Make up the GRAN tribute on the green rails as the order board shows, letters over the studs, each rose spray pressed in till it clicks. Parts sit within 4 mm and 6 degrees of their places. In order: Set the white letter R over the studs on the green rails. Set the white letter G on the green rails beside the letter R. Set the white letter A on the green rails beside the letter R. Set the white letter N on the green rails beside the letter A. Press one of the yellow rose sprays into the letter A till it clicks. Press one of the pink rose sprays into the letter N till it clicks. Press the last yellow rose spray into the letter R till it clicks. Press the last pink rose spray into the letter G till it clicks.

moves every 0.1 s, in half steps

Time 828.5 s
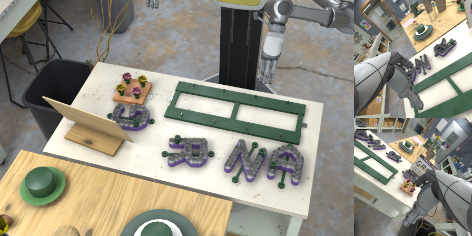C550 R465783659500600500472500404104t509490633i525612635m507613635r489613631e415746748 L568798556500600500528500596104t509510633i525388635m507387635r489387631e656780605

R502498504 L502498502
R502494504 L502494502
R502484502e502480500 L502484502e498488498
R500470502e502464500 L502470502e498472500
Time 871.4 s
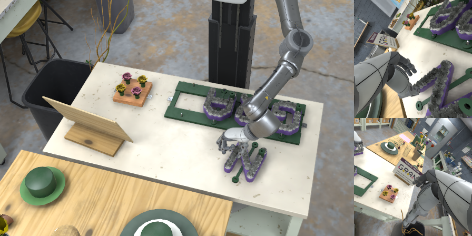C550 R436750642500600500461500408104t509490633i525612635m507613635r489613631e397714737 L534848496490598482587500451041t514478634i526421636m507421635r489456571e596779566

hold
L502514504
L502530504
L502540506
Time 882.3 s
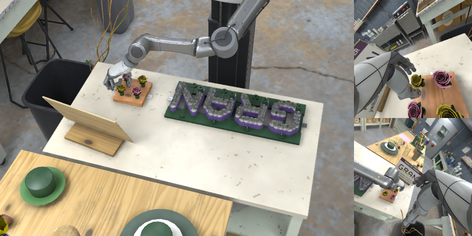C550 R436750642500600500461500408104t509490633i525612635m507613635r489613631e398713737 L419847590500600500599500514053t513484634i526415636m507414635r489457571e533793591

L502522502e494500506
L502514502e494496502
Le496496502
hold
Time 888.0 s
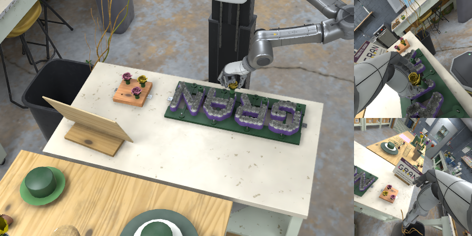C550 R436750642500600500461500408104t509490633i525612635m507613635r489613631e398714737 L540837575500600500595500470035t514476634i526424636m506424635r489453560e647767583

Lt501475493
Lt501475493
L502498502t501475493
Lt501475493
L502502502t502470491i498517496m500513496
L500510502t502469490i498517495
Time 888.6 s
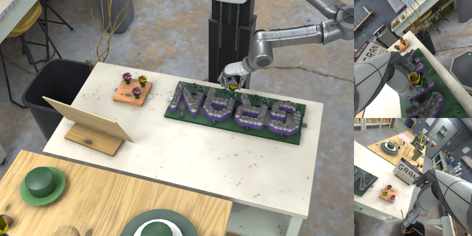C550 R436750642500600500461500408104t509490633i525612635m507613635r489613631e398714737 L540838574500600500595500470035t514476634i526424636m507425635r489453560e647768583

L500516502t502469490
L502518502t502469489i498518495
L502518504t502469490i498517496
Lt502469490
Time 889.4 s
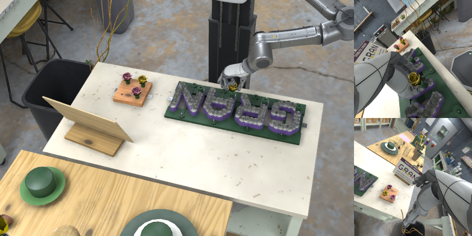C550 R436750642500600500461500408104t509490633i525612635m507613635r489613631e398713737 L540839574499600500595500470035t514476634i526425635m506426634r489453560e647769583

Lt503468491
L504510504t501483497i499508498m500507498
L504502504t500499500i500500501m500501500
L504498502t500501500i500499500m500499500
L504498502
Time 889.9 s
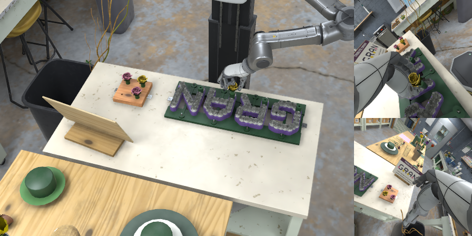C550 R436750641500600500461500408104t509490633i525612635m507613635r489613631e398714737 L540839574500600500595500470039t514479634i527423636m506424635r489453560e647769583

L502496502i500499500m500499500
L502496504t500500499i500499500
L502488504t499504500i500495500m500495500
L502476502t499508500i499492500m500490500r500502505
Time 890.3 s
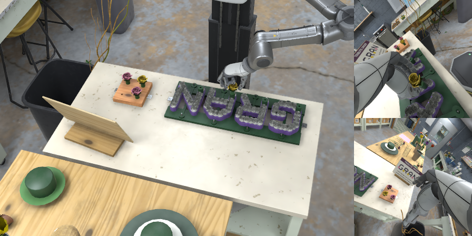C550 R436750642500600500461500408104t509490633i525612635m507613635r489613631e398714737 L540837575500600500595500470045t513481634i527420636m506421635r489453560e647769583

L492462504t499506500
L478448509500502500500t500502500m501495500r500501506
L450450515500504500500m501499500r500501506
L415466526500508500500r500501505
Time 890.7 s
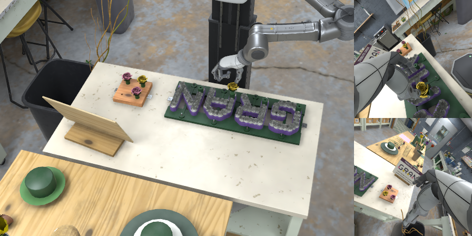C550 R436750642500600500461500408104t509490633i525612635m507613635r489613631e398714737 L533828577500600500595500468054t513485634i526414636m507414635r489456569e644766580

L387484533500510500500r500501504
L375494537500510500500e381542447
L373496537500510500500e373534453
L373496539500512502500
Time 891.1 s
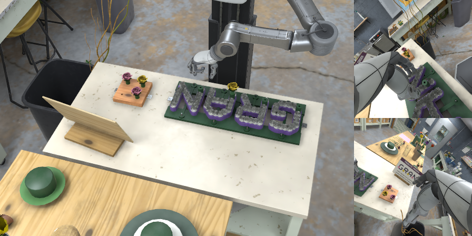C550 R436750641500600500461500408104t509490633i525612635m507613635r489613631e398713737 L507827584501600500592500461054t513485634i526414636m507414635r489456571e620774569

L375498539500512502500
L377498541500510502500
L377498539498510502500
L375498537498510502500
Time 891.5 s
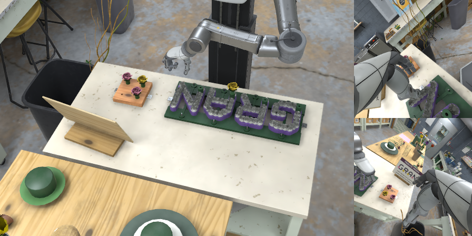C550 R436750642500600500461500408104t509490633i525612635m507613635r489613631e398714737 L480827592501600500589499454054t513485634i526414636m507414635r489456571e592779565

L373498537500512502500
L375498537500512502500
L377500537498510504500
L377500537498510504500
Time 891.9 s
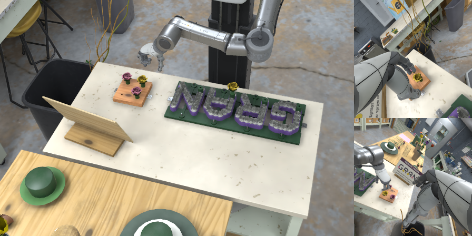C550 R435750642500600500461500408104t509490633i525612635m507613635r489613631e398713737 L453827599501600500585500447054t513485634i526414636m507414635r489456571e563779569

L379504535500510502500
L379510535500510502500
L395526531498508504500
L421544524498506504500
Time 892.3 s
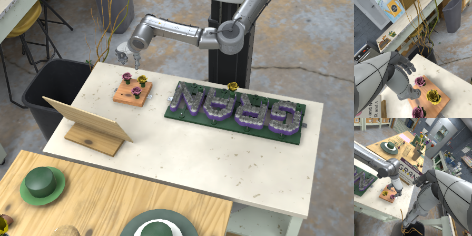C550 R435750642500600500461500408104t509490633i525612635m507613635r489613631e398713737 L429831606501600501580499441054t513485634i526414636m507414635r489456571e537777580

L450554513
L478550505500502504500
L496534500
L504516498e494502504
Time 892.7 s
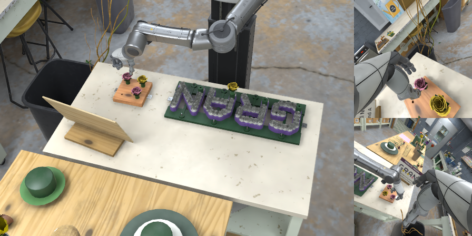C550 R436750642500600500461500408104t509490633i525612635m507613635r489613631e398712737 L424840608500600501579501439054t513485634i526414636m507414635r489456571e530782587

Le496494500
hold
hold
hold
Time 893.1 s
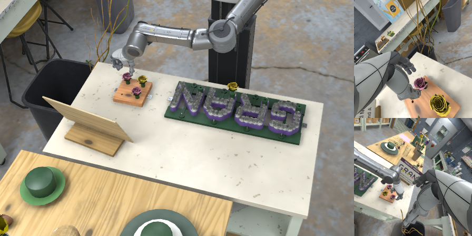C550 R436750642500600500461500408104t509490633i525612635m507613635r489613631e398713737 L424840608500600501580501439054t513485634i526414636m507414635r489456571e530781587

hold
L506496498
hold
hold
hold
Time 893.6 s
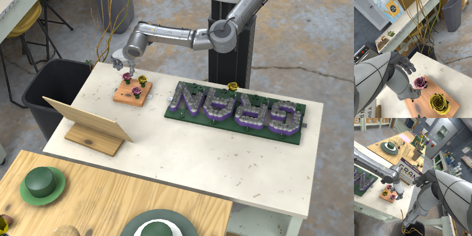C550 R436750642500600500461500408104t509490633i525612635m507613635r489613631e398713737 L424840607499600501580501440054t513485634i526414636m507414635r489456571e531781586

L502512502
L504526502
L504532502498500500500
L504532502
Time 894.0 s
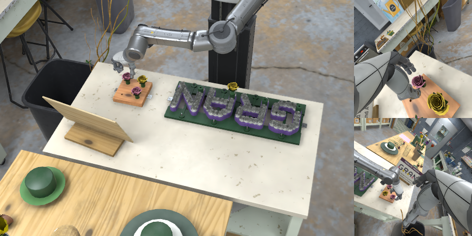C550 R436750642500600500461500408104t509490633i525612635m507613635r489613631e398713737 L424845607500600500580500440054t513485634i526414636m507414635r489456571e530783588

L502528502
L502524504
L504514502500500500500
hold
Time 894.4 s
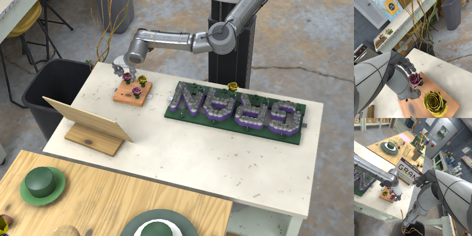C550 R436750642500600500461500408104t509490633i525612635m507613635r489613631e398713737 L424850607500600500580500439054t513485634i526414636m507414635r489456571e530786590

hold
hold
Lt501497500i500504499m500503500
Lt501493500i500508499m500507500
Lt502490501i500510500m500509501
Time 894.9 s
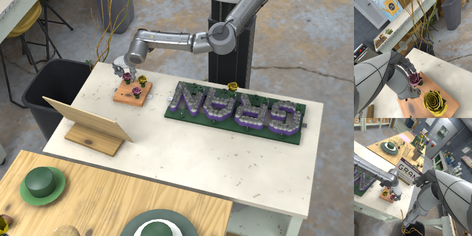C550 R436750642500600500461500408104t509490633i525612635m507613635r489613631e398713737 L425850607500600500580500440048t513482634i526418635m507417635r489456571e530786590

Lt502490500i500510500m500510500
Lt501496500i500499500m500505500
Lt500496499i499502499m500502499
Lt501486497i499507499m499505498r500500497
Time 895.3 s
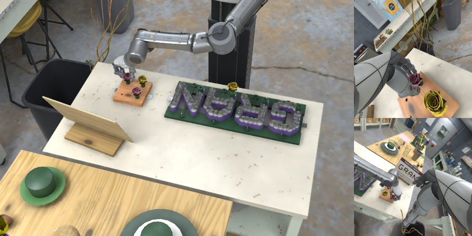C550 R436750642500600500461500408104t509490633i525612635m507613635r489613631e398713737 L424850607500600500580500440040t514478634i526422635m507422636r489456571e530786590

Lt501482496i499510498m499508497
L502490502t501483496r500500497
L502476502t501483496i499510498m500509497r500500497
L504456502t501483496i499510498r500500497
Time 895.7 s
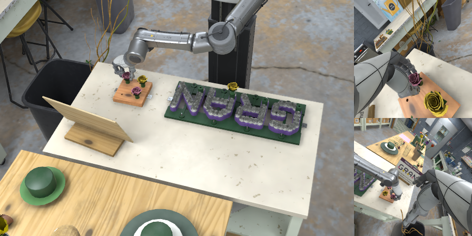C550 R436750642500600500461500408104t509490633i525612635m507613635r489613631e398713737 L424848607500600500580500440037t514476634i526423635m506423635r489456568e530785589

L508436500t501482496r500500497
L524422495t501482496i498511498m500509498r500499497
L552416489t501481496r500499497
L582428480t501479495i498512497m500511497r500499497
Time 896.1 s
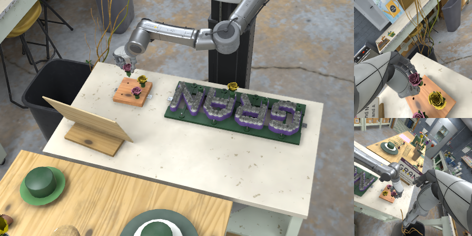C550 R435750642500600500461500408104t509490633i525612635m507613635r489613631e398713737 L429834606499600500580500440037t514476634i526423636m507423635r489455564e536779582

L605452473t502476494i498513497m500512496r500499497e591482440
L619476469t502475494
L625492467t502475493r500499499
L625500469t502475493r500499499
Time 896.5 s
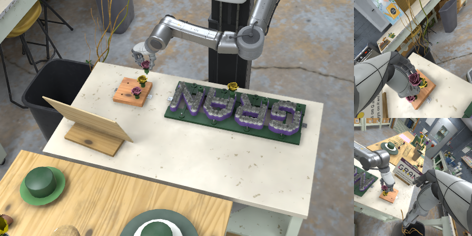C550 R436750642500600500461500408104t509490633i525612635m507613635r489613631e398713737 L452827600499600499580501440036t514476634i526424635m507424635r489454561e558778570

L625500469t501476493
L625500469t501476494
L625500469t501476494
L625502469t501476494
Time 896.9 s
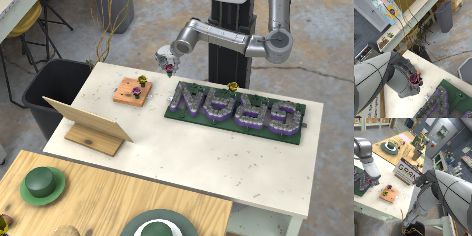C550 R436750642500600500461500408104t509490633i525612635m507613635r489613631e397714737 L477827593499600499580501440036t514476634i526423635m507424635r489454560e583778565

L623502469t501476494e616482497
L613504471t501476494
L597508476t501476494
L576514482t501476494
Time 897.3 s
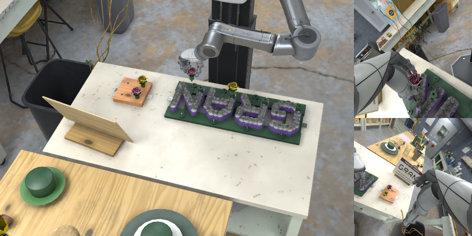C550 R436750642500600500461500408104t509490633i525612635m507613635r489613631e397714737 L500828587499600500580501440036t514476634i526424635m507424635r489454560e606775566

L552518487t501476494
L528516493t501476494
L512510498t501476494
L504502502500500498500t501476494
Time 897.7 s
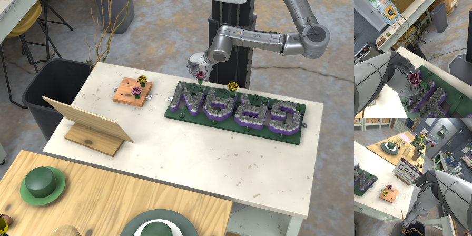C550 R436750642500600500461500408104t509490633i525612635m507613635r489613631e398714737 L507831585499600500580500440036t514476634i526424635m507424635r489454560e613776568

Lt501476494
L502498502t501476494
Lt501476494
Lt501476494
L502500502t501476494
Lt501476493
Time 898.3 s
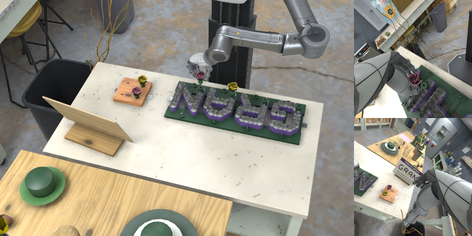C550 R436750642500600500461500408104t509490633i525612635m507613635r489613631e398714737 L507831585500600500580500440036t514476634i526423635m507424635r489454560e612776568

Lt501476493
Lt500476494
Lt500476494
L502500502t500476494
L502506502t500476494
L502514502t500476494
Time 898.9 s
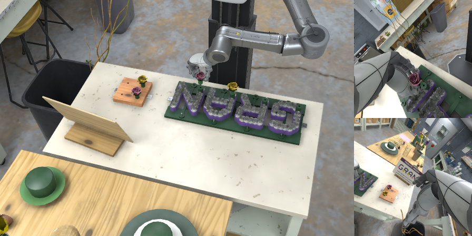C550 R436750642500600500461500408104t509490633i525612635m507613635r489613631e398714737 L507832585500600500580500440036t514476634i526424635m507424635r489454560e612776568

L502518500t500476494
L502518500t500476494
L502516502t500476494
L502514502t500476494
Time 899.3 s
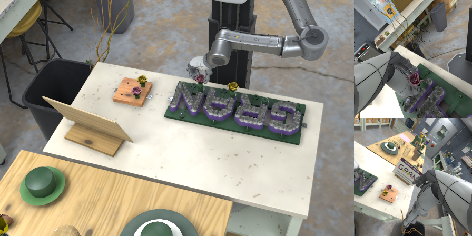C550 R436750642500600500461500408104t509490633i525612635m507613635r489613631e398714737 L507836585500600500580500440036t514476634i526424635m507424635r489454560e612778568

L502508502t500476494
Lt500476494
Lt500476494
Lt500476494
L504500500t500472492i498515496m500513495
L504506500t501470491i498516496m500514495
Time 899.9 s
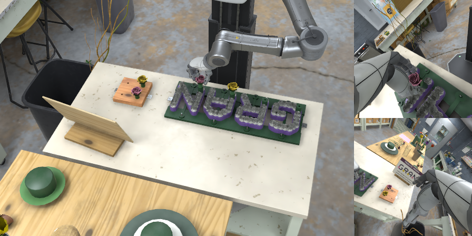C550 R436750642500600500461500408104t509490633i525612635m507613635r489613631e398714737 L507837585500600500580500440036t514476634i526424635m507424635r489454560e612779569

L502514502t501469491
L502518502t501469490
L502518502t501469490m499514495
L504518502t501469490
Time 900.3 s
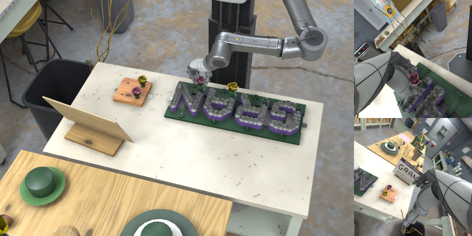C550 R436750642500600500461500408104t509490633i525612635m507613635r489613631e398714737 L507839585500600500580500440036t514476634i526424635m507424635r489454560e612780569

Lt503469491m499515495
L504518500t503469491
Lt503469491
Lt503465488i498518495m500516494
L504522502t504462487i497519495m500518494
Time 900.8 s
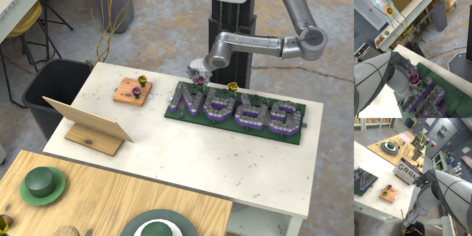C550 R436750642500600500461500408104t509490633i525612635m507613635r489613631e398713737 L507839585500600500580500440036t514476634i526424635m507424635r489454560e612780569

L504528500t504462486i497520494m499518493
L504532502t504462486
L504532502t504462486
L504532500t504461487
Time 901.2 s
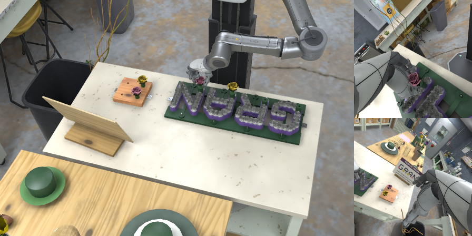C550 R436750642500600500461500408104t509490633i525612635m507613635r489613631e398713737 L506840585500600499580500440035t514476633i526425635m506425634r489454560e612781569

L504532500t504461487
Lt504461487
Lt504461487
L504530500t503470491i498514496m500513496
L504516500t501490498i499505499m500505499
L504502500t500501500i500500501m500500501
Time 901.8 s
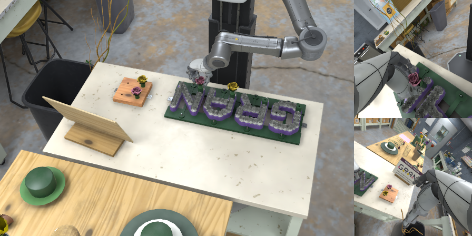C550 R436750642500600500461500408104t509490633i525612635m507613635r489613631e398713737 L506839585500600500580500439037t514477633i526424635m506425634r489454560e611781569

L504498500i500499500m500499500
hold
L506498502t500500499i500500499
L504494504t500502500i500498500m500498500
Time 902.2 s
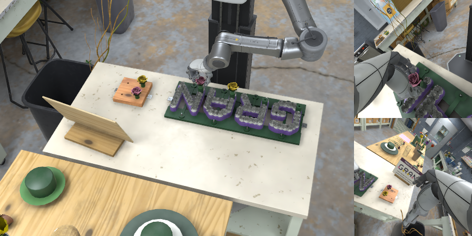C550 R436750642500600500461500408104t509490633i525612635m507613635r489613631e398714737 L507839585500600500580500440040t514479633i526422635m506423634r489454560e612781569

L502482502t499506500i500493500m500493500r500501503
L500468502t499506501i499492501m501490501r500501506
L486454504t499503501m501494501r500501507
L466446511r500501506
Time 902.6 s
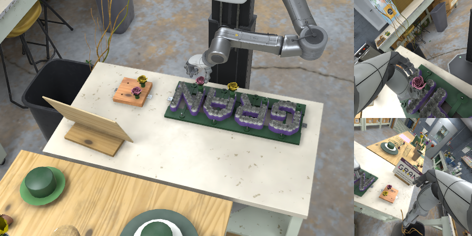C550 R436750642500600500461500408104t509490633i525612635m507613635r489613631e398714737 L505832585500600500580500440054t513485634i525414635m507414635r489455566e611778568

L431458522r500501505
L397476531r500501504
L377490535e374504489
L371496535
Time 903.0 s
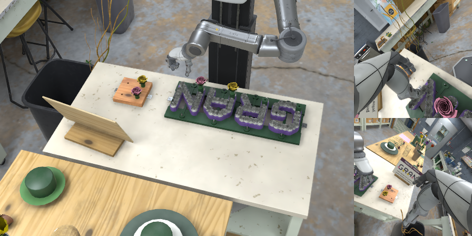C550 R436750642500600500461500408104t509490633i525612635m507613635r489613631e398714737 L483827591501600500580499439054t513484634i525414636m507415635r489456571e591777565

L371498535
L373500537
L377504535
L381514535498500504500
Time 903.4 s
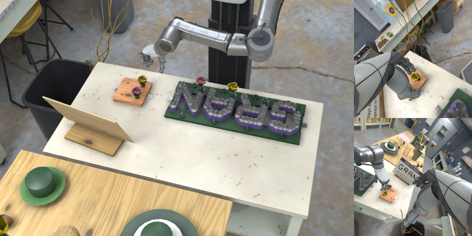C550 R436750642500600500461500408104t509490633i525612635m507613635r489613631e398713737 L456828598501600500580499439054t513484634i525414636m507415635r489456571e564778568

L403534528
L428550520
L462552511
L486544504
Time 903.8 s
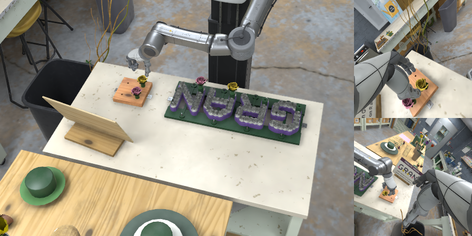C550 R435750642500600500461500408104t509490633i525612635m507613635r489613631e398713737 L442838602501600500579499439054t513484634i525414636m507415635r489456571e548782576

L500526500
hold
L504500502
hold
